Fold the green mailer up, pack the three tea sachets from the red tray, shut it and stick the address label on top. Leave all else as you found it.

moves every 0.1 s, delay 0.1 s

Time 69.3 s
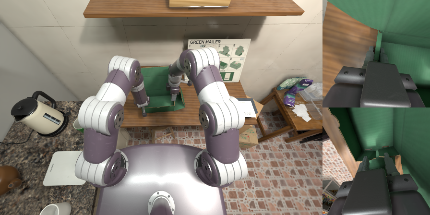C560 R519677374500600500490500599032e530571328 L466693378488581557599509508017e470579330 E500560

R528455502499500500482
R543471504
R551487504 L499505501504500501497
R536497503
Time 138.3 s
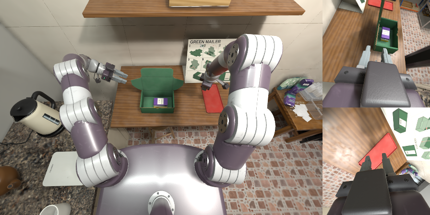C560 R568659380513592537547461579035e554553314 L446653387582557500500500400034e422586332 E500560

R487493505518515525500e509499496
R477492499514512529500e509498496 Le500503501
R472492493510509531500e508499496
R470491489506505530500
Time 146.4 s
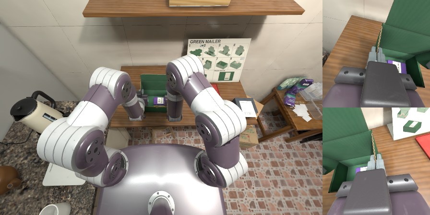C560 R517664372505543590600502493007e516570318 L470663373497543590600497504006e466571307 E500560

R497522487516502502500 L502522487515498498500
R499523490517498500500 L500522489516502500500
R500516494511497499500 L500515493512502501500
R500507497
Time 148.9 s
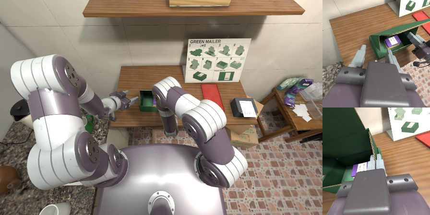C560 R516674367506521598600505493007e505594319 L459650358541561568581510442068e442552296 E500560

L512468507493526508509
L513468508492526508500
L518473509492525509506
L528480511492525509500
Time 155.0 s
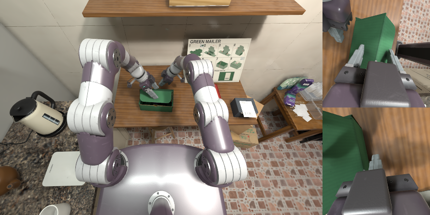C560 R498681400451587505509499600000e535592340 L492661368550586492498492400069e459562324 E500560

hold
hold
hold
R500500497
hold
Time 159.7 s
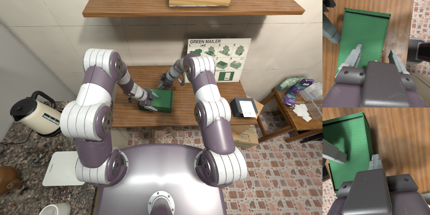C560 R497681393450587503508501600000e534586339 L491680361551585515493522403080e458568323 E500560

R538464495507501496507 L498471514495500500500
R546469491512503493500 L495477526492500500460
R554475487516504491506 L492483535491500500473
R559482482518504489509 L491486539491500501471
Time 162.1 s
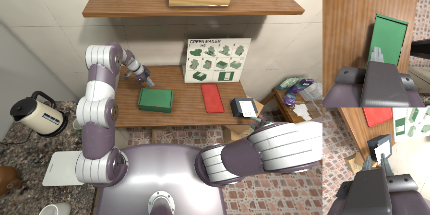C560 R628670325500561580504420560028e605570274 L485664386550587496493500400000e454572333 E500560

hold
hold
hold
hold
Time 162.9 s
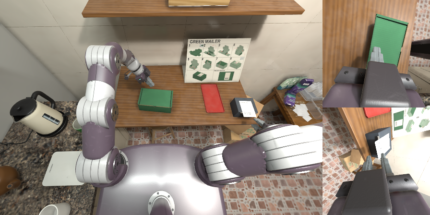C560 R632671324504558582503418558028e607573273 L485664386550587496493500400000e454572333 E500560

hold
hold
R501505509508499500500
R503511519515498500500
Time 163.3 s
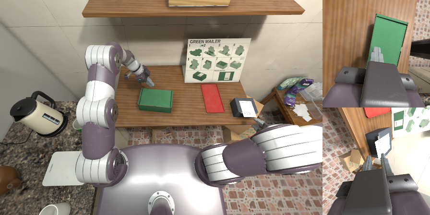C560 R632672325504557582503418557028e607573273 L485664386550587496493500400000e454572333 E500560

R504514524518499499500 L500499499
R504513523517499499500
R502509520511500499500
R500505517505500500497
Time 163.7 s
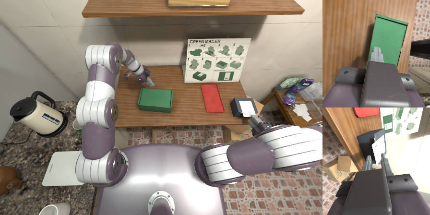C560 R634678335502536593501407536028e613589276 L485664386550587496493500400000e453572333 E500560

R498502516501500500497
R498501515
R499501509
hold
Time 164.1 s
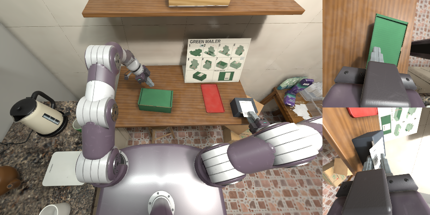C560 R634679342502534594501406534025e614593281 L485664385550587496493500400000e454572333 E500560

hold
R499498499500501500475
R499498499
hold
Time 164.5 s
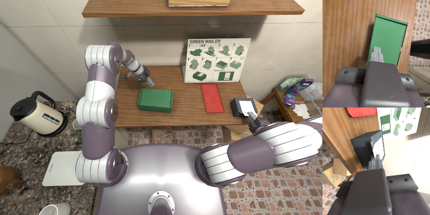C560 R635678342502534594501406534000e613593282 L485664386550587496493500400000e454572333 E500560

hold
hold
R499503498499500501500
hold
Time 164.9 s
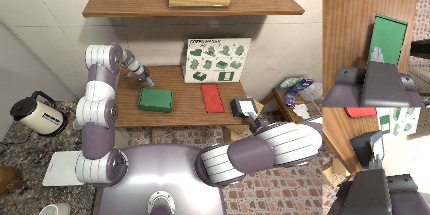C560 R635678342502533594500406533000e614593282 L485664386550587496493500400000e454572333 E500560

hold
R499497499
R499490500
R499480502
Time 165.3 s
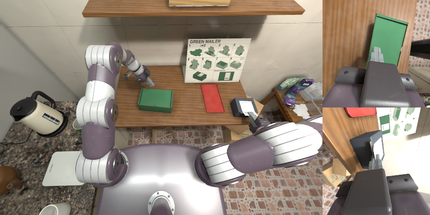C560 R634677342502533594501406533000e613593281 L485664385550587496493500400000e454572333 E500560

R498474503
R494468503
R486466503
R465476505500501500500
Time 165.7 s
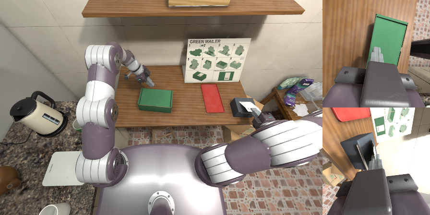C560 R633666344502534594501406534000e610583282 L485664385550587496493500400000e454572333 E500560

R445489507
R434496508501501500500
R432498508501502500500
R432499508
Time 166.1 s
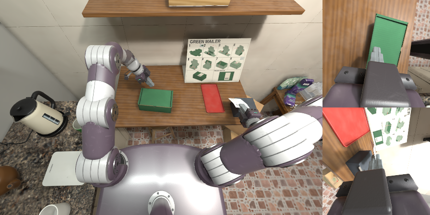C560 R611662347505534594502406534000e600574287 L485664386550587496493500400000e454572333 E500560

R433499508500501500500
R433499508500501500500
R433499508500501500500
R434499508500501500500
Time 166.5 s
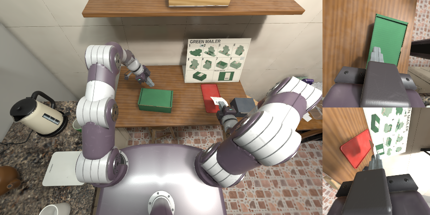C560 R582662351508535593503406535000e585573299 L485664385550587496493500400000e454572333 E500560

R434499508501502500500
R433499508
R433498508500501500500
R434498508500501500500
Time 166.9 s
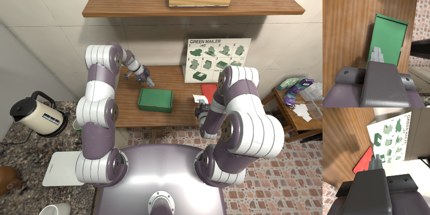C560 R555662355510534593503406534000e555575313 L485664385550587496493500400000e454572333 E500560

R434498507501502500500
R434499507
R434500507500501500500
R436501508
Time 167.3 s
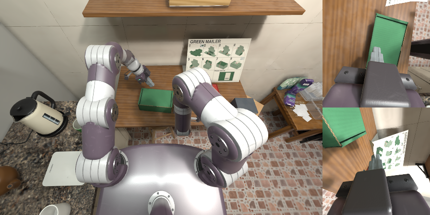C560 R528661359512534593504406533000e521574309 L485664385550587496493500400000e455572333 E500560

R438502509
R439502509
R443501507
R464500504
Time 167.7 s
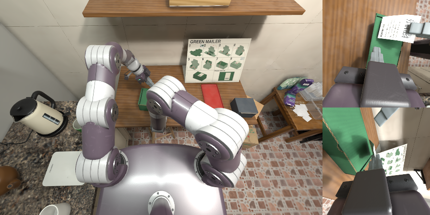C560 R501663363513534593505406534000e503575301 L485664385550587496493500400000e455572333 E500560

hold
hold
R503499499
hold
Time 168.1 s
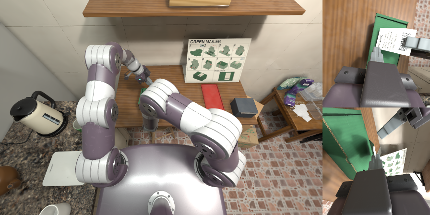C560 R495663364513534593505406534000e499576299 L485664385550587496493500400000e455572333 E500560

hold
R501503503500499500500 L507500498500501500500
R501507506 L514501497
R501509508500498500500 L517502497500502500500
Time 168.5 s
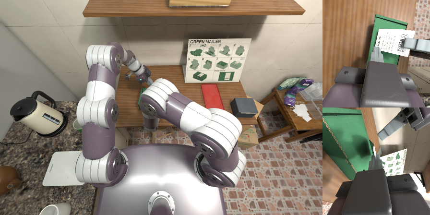C560 R495664365512534593504406534000e500576300 L487664385550587495492500400000e455572333 E500560

R501509507 L517503497501502500500
R501509502 L515506497
R500508497500499500500 L513509497500501500500
R500507494 L512510497
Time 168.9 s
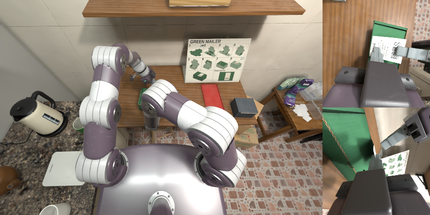C560 R495668367510534593504406534000e499580303 L493667384550587495490500401000e459573333 E500560

R500508494 L512510498
R500509495 L512510498
R500510495 L512510497
R500509496 L507505498
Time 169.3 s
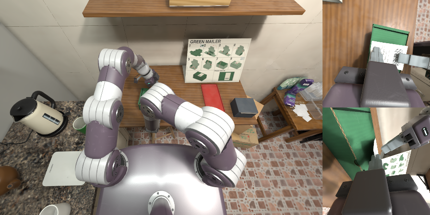C560 R495672365510534593503406534000e497584303 L498671384550587494489500401000e462577334 E500560

R501508497 L503502499
R500504498 L501505499
L500510498
L500513498
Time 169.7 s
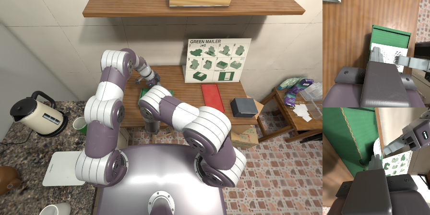C560 R494675365510534593503406534000e496587303 L500674384550587494489500401000e463578335 E500560

L500512499
R501499499 L501507499
hold
hold
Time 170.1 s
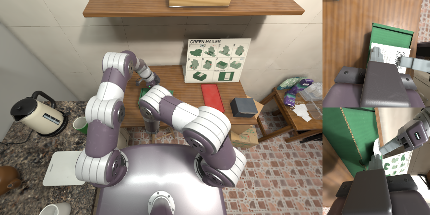C560 R494675365510534593503406534000e496587304 L499677384550586495489500401000e463581337 E500560

R501498499500500500512 L501505499
R501496497 L501504499
R500497488 L501503499
R500497480
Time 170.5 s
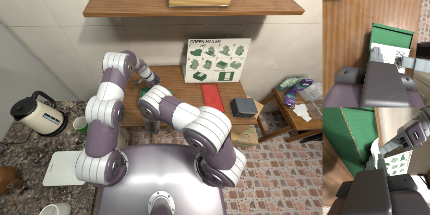C560 R494674364510534593503406534013e496587303 L499677384550586494489500401000e463581336 E500560

R508494478
R519490482499500500512
R535487491496501501500
R549484498492501501518 L501503499
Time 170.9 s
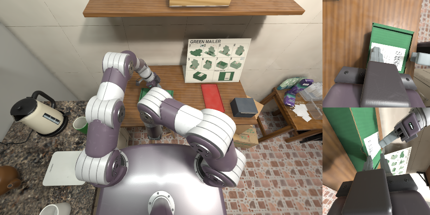C560 R500671356509536593503407535025e496583299 L500677384550586495489500401000e463581337 E500560

R559484503487500501500
R563484504485500502518
R564485505485501502500
R559486504486501501500
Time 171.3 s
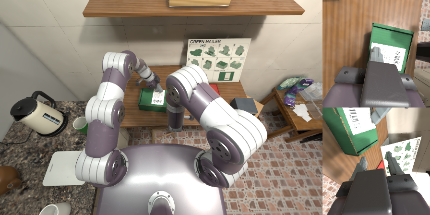C560 R524665357508553585506415552061e516568305 L499677384550586494489500401000e463581336 E500560

R537490501491501500500
R513495500
hold
R499499500500500500500
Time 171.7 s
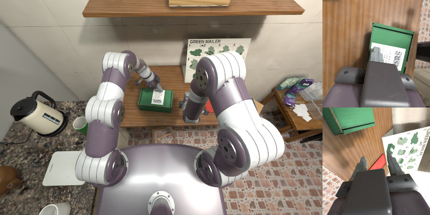C560 R536662358508561578507421561061e533558306 L499677384550587495489500401000e463581337 E500560

hold
hold
L501495499
R500500500 L500488496
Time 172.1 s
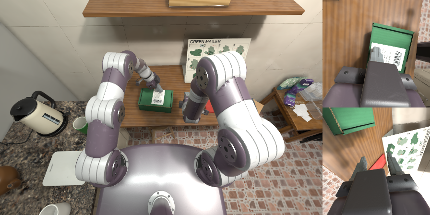C560 R536662358508562578507421561061e533557306 L499677384550587495489500401000e463581336 E500560

L499488485
L497496475
L498506480
L499513491
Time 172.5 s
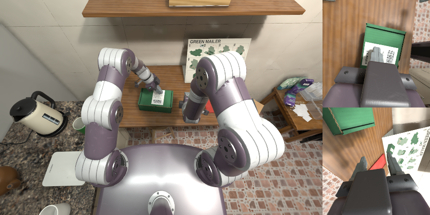C560 R536662358508562578507421561061e533558305 L499674377550587495489500401000e463575333 E500560

L500511499
L500503500
L500495500
L499488497
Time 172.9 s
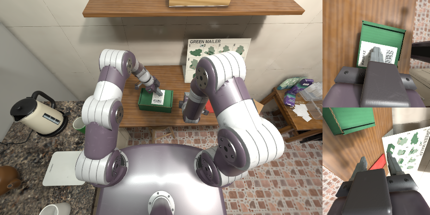C560 R536662358508562578507421561061e533558306 L499677377550587494489500401000e463576334 E500560

L498488486
L497495475
L498506480
L499513491500500500500
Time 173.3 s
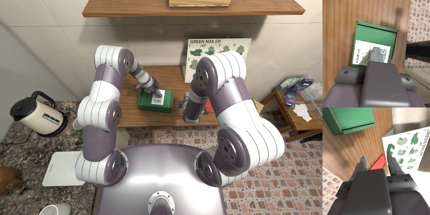C560 R536662358508561578507421561061e533558305 L498674370550587495489500401000e462571331 E500560

L500511499
L500503500
L500494500
L500487497
